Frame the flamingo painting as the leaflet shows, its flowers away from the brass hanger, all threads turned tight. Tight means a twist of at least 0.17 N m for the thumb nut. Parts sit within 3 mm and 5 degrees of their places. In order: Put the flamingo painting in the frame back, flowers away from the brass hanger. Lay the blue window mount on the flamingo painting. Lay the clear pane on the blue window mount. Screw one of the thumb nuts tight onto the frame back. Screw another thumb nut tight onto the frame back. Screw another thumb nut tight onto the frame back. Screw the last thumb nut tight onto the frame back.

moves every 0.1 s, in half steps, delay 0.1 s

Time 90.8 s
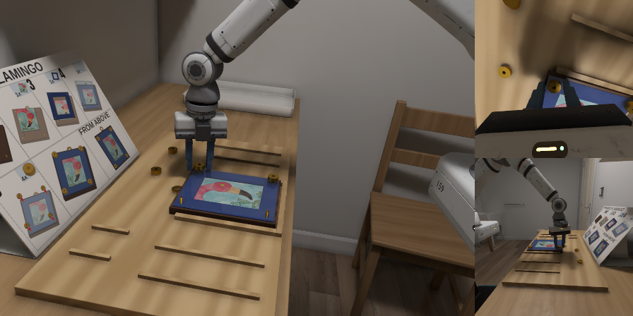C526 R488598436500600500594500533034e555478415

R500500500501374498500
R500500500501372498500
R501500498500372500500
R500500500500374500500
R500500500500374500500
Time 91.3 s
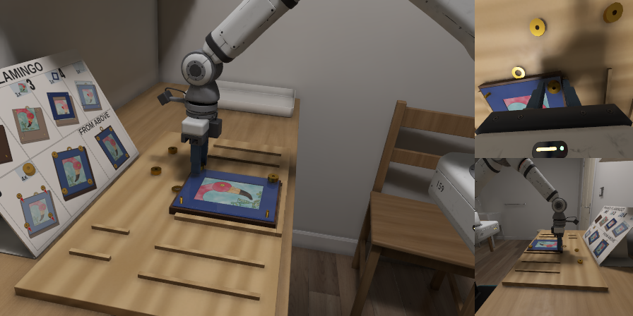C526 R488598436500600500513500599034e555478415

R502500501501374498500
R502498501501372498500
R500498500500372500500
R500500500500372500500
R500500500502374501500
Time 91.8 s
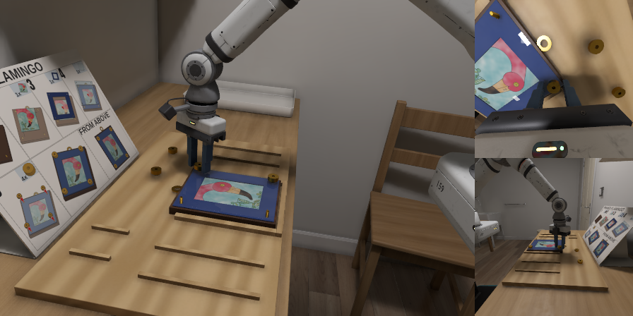C526 R489598436500600500424500565034e555478415

R500500500502374501500
R500498500500374500500
R500500500501372498500
R500500500501372498500
R501500498500382500500
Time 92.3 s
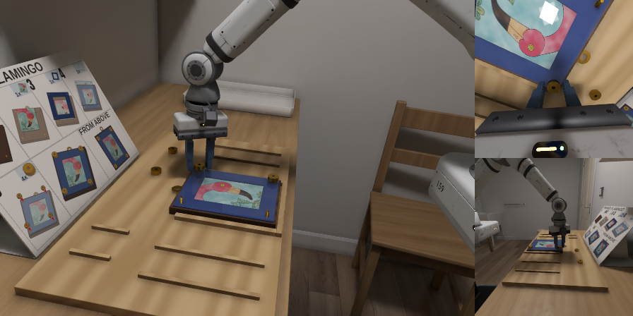C526 R488598436500600500412500452034e555478415

R502498501500422500500
R502498501
hold
R500500500500500500500
R500500500
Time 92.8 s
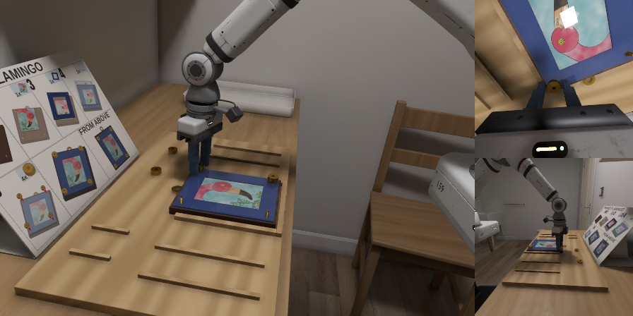C526 R489598436500600500452500412034e555478415

hold
R500500500500508500481
R500500500500524500500
R500500500500554500500
R500500500500590500500
R501500498499616502500
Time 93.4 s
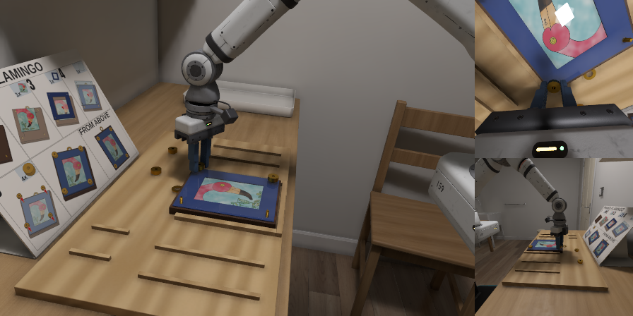C526 R489598436500600500431500427024e555478415

R501500498499626502500
R501500498499626502500
R501498498500626500500
R499498497499626502500
R498498499499628502500
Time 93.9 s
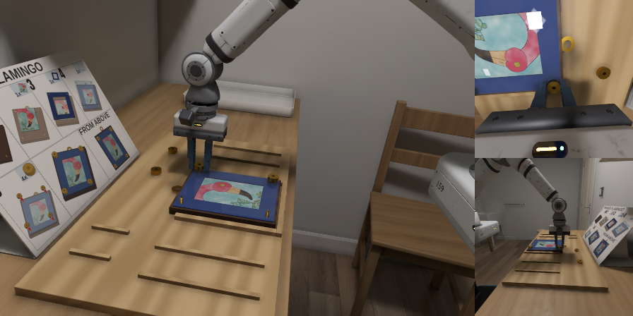C526 R489598436500600500404500526024e555478415

R500500500499628502500
R500500500499628502500
R500500500499626502500
R500498500499626502500
R500498500499628502500
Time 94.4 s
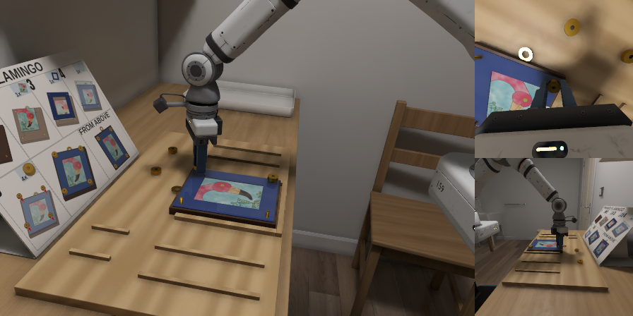C526 R489598436500600500480500598024e555478415

R499498502500628500500
R499500502500626500500
R499500502499626502500
R499500502501628503500
R499500502499628502500
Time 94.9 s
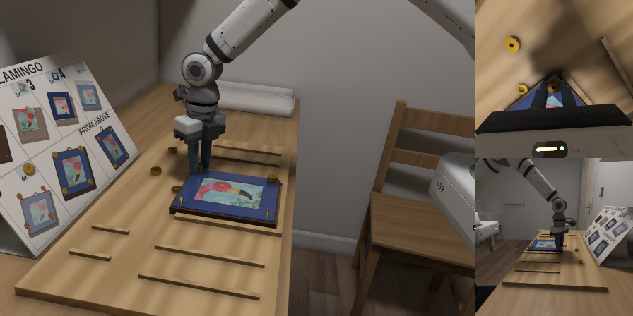C526 R489598436500600500571500571024e554478415

R500500500499626502500
R500500500499626502500
R502500501499628502500
R502500501499628502500
R502500501501628503500
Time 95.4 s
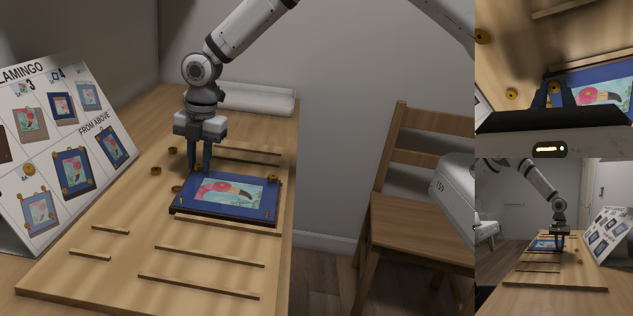C526 R488598436500600500591500458024e554478415

R502500501502626501500
R502500501500626500500
R500498500499626502500
R500498500499602502500
R500498500500554500500
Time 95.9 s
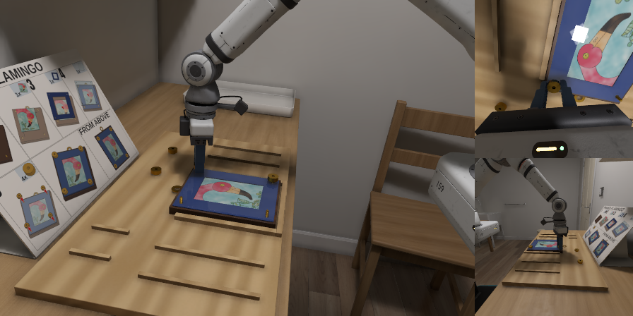C526 R488598436500600500505500400024e555478415

R501498498500516500500
hold
hold
R501498498500484500510
R501498498500464500500
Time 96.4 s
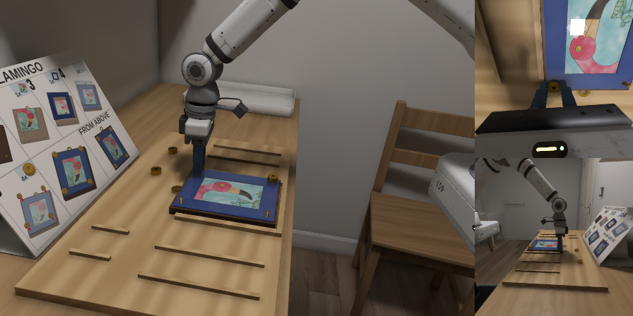C526 R488598436500600500491500400024e555478415

R500498500500428500500
R500500500500396500500
R502500501501376498500
R502500501501374498500
R500498500500374500500
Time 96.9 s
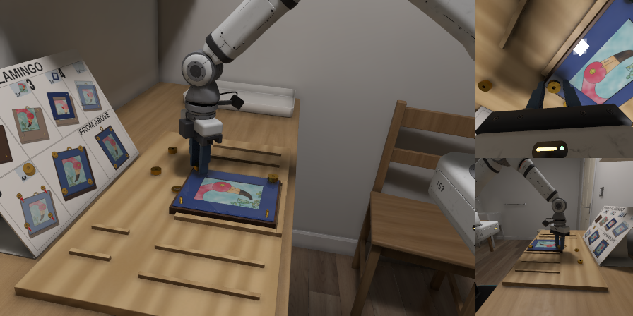C526 R489598436500600500564500423034e555478415

R500500500500374500500
R500500500500372500500
R500500500501372498500
R500500500501374498500
R500500500500374500500
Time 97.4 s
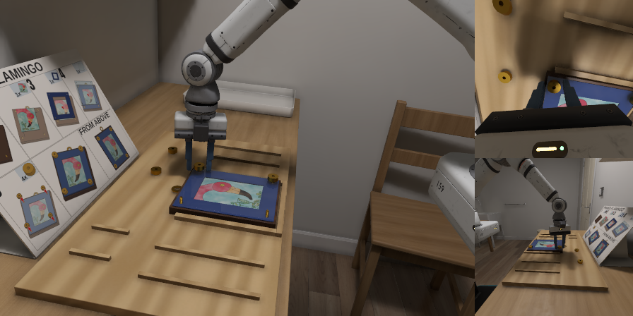C526 R488598436500600500597500522034e555478415

R501498498500374500500
R502498501500372500500
R500500500501372498500
R500500500501374498500
R500500500501374498500
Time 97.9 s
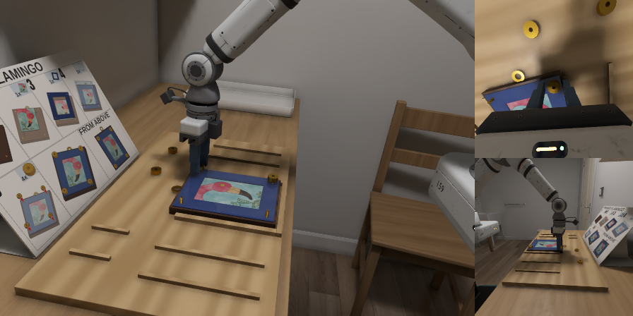C526 R488598436500600500524500597034e555478415

R502498501500374500500
R502500501500372500500
R500500500500374500500
R500500500500374500500
R500498500500374500500
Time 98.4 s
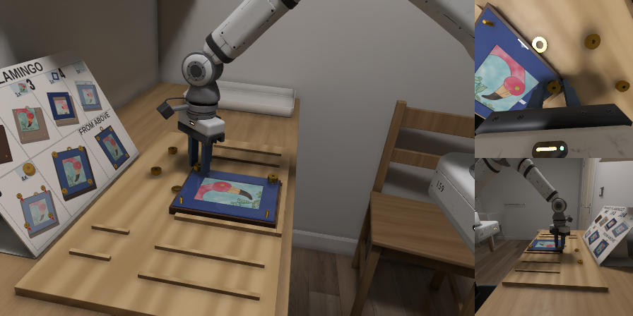C526 R489598436500600500432500574034e555478415

R500498500503372499500
R500500500503372499500
R501500498500374500500
R500500500500374500500
R500498500500374500500
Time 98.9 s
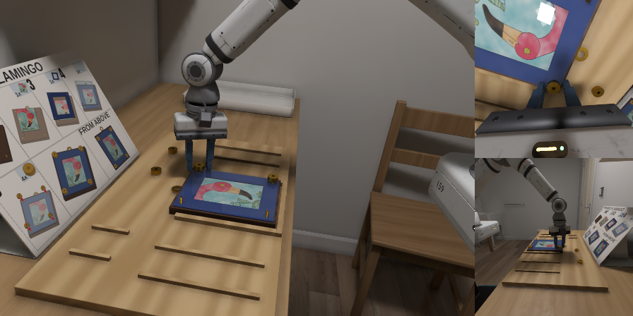C526 R489598436500600500404500473034e555478415

R500500500501380498500
R500500500500422500500
R500500500500468500500
hold
R500500500500500500500
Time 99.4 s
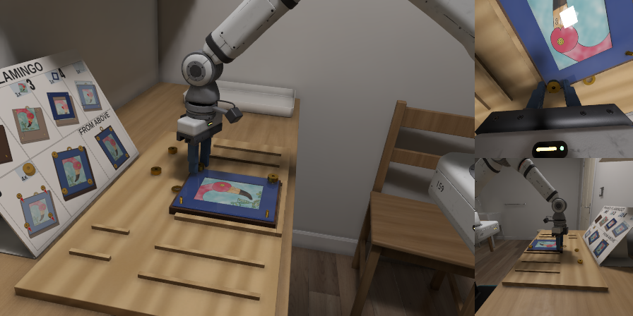C526 R488598436500600500451500413034e555478415

hold
hold
R502498501500516500481
R502498501500536500500
R500500500500572500500
R501500498500604500500
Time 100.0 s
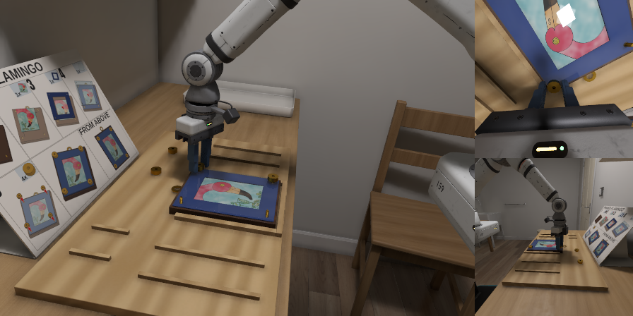C526 R489598436500600500442500419029e555478415

R500500500499624502500
R500500500499626502500
R500500500499626502500
R500500500500628500500
R500500500499628502500
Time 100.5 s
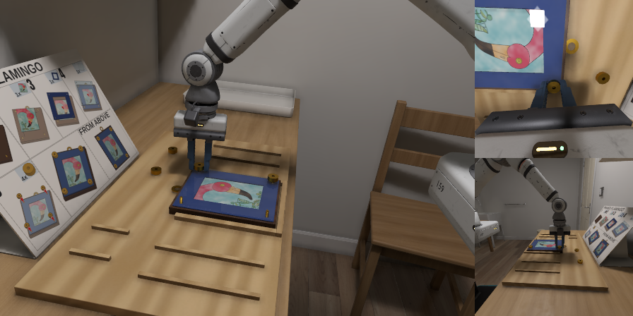C526 R489598436500600500401500516023e555478415

R500500500499626502500
R500500500499626502500
R500500500500628500500
R500500500499628502500
R500500500499626502500
